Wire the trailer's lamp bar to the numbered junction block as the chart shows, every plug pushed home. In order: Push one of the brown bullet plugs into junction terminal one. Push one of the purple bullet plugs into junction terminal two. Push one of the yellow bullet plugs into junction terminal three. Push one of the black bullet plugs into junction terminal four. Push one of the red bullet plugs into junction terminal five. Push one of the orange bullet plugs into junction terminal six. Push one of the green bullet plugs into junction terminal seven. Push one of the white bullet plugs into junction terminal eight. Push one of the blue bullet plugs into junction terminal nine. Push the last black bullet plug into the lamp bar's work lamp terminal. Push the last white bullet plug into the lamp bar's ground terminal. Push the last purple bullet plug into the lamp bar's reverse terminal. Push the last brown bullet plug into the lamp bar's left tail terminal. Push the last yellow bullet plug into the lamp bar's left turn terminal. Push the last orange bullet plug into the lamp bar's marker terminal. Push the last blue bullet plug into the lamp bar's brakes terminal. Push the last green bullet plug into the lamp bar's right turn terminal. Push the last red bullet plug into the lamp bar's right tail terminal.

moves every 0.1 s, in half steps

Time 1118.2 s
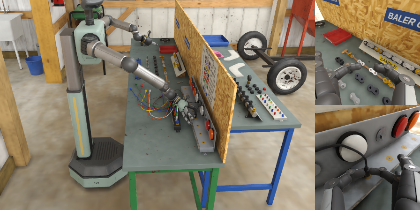C529 R565747658576545452447500415007t500486629i523578645m500511631r477578645e456661671 L497705913570547554562500421025t500523629i523398629m500480631r477397629e386650923

R494522501
hold
hold
R494524501
Re496522501
R494526501
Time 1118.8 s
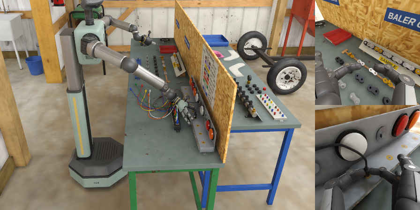C529 R565748658575545452447500415007t500486629i523578645m500511631r477578645e455663671 L497705913570547554562500421025t500523629i523398629m500480631r477397629e386650923

R494520501
R494522501
hold
hold
hold
R496516501t500513492m500479486
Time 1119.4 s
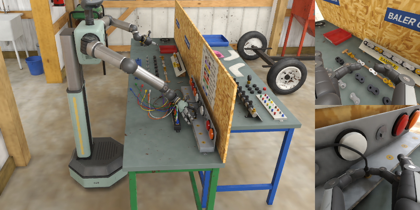C529 R565748658576545452447500415007t500486629i523578645m500511631r477578645e455663670 L497705914570547554562500421025t500523629i523398629m500480631r477397629e386650923

R496510501t500500501m500499500
R496506501t500499500m500500501
R496502499m500501500
R498494499t500498500
Rt500498500m500501500
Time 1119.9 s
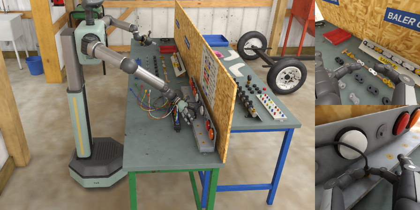C529 R565748658575546453447499415010t500484629i523578645m500512632r477578645e454663670 L498705913570547554562500421025t500523629i523398629m500480631r477397629e386650923

Rt500494500i500502499m500505500r500502499
Rt500493500i500513493m500509499r500513493
Ri500516491r500519489
Rt500497500i500516490m500505499r500519488
Ri500513491r500512491
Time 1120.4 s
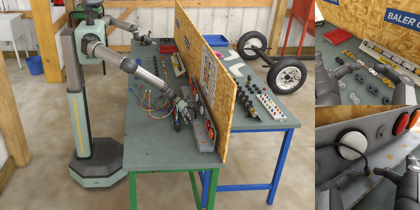C529 R565748658575546453447499415025t500478629i523594636m500521631r477597634e454662669 L497704913570547554562500421025t500523629i523398629m500480631r477397629e386650923

R496494501i500509493r500507494
R485474508i500506495r500504496
R471450515r500503497
R453434526502500500500i500502498
R442424532506500501500
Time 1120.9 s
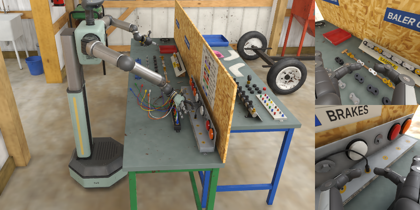C529 R558737663575546453447500415026t500478629i523602630m500521631r477602629e450655662 L498704913570547554562500421025t500523629i523398629m500480631r477397629e386650923

R456414523518498500500
R478402509528498497500r500501500
R490404502534498494500
R492412502537498491500
R490426509537498489500
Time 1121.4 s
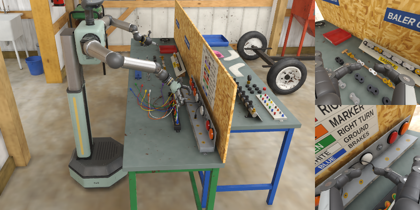C529 R553713666579553469450527418026t500478629i523602629m500521631r477603629e436646649 L497704913570547554562500421025t500523629i523398629m500480631r477397629e386650923

R484432518536496487500
R475450533534492488500
R465462545534490488500
R458480555535488492500
R452492567534486498500
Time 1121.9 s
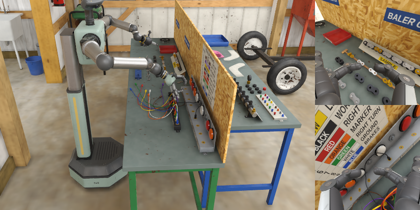C529 R544702678585552493460557428026t500478629i523602629m500521631r477603629e422645640 L497704913570547554562500421025t500523629i523398629m500480631r477397629e386650923

R447498578532484505500
R444498583530482507500
R439500588529482512500
R439498588526482514500
R442498586523482517500
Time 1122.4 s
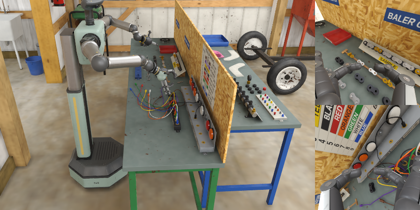C529 R529702702579558521464571439026t500478629i523602629m500521631r477603629e416646637 L497704913570547554562500421025t500523629i523398629m500480631r477397629e386650923

R440498586523482519500
R441498588522482522500
R443498588520482522500e521488509
R441498590518482523500e530484514
R443498588514482525500
